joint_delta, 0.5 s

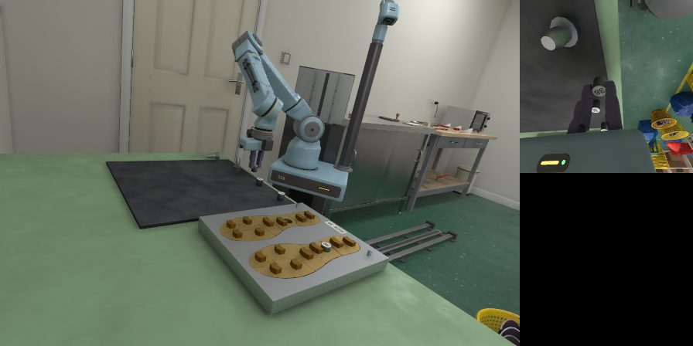R joints 66 48 73 129 -80 63 -26, 429 -93 54, 1 0 -100, -84 55 0, 18. Torso joints 401. Camera 1356 172 336, -92 -25 -31, -31 94 17

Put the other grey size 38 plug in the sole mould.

R343509454346552558766482
